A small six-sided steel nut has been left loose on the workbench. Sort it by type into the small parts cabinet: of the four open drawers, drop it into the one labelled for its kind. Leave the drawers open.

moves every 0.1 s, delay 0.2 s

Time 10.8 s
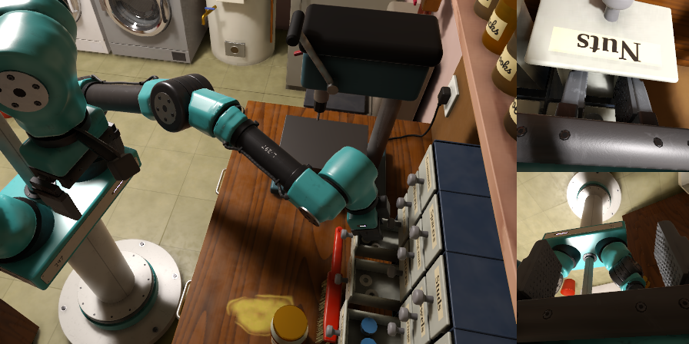C551 R442614336499600500463500407094 L560689361542591493519500598028

L474462504501500506540
L479470503501500505540
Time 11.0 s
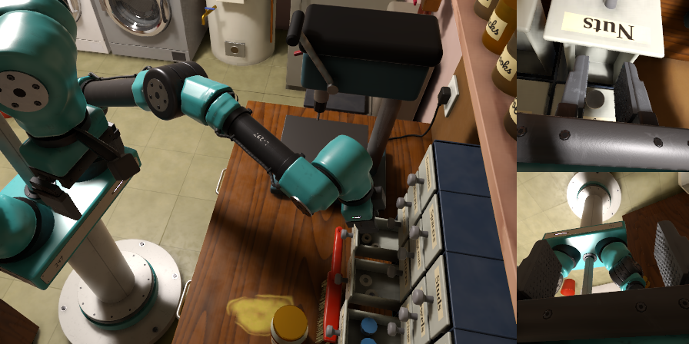C551 R442614336499600500463500407094 L555680362540591492518500598036

L486481502501500504540
L492490501501500503535
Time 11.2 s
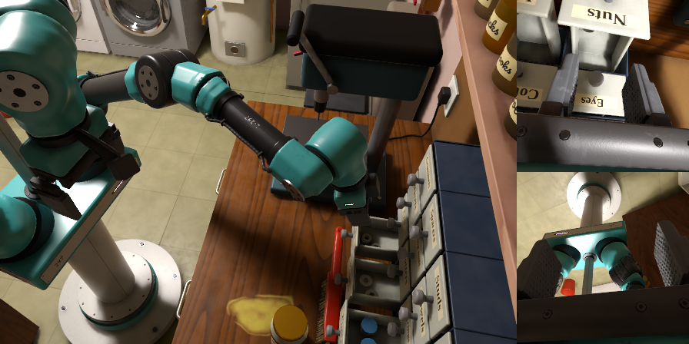C551 R442614336499600500463500407094 L549672363536593493519500598054

hold
L500501500500500500500
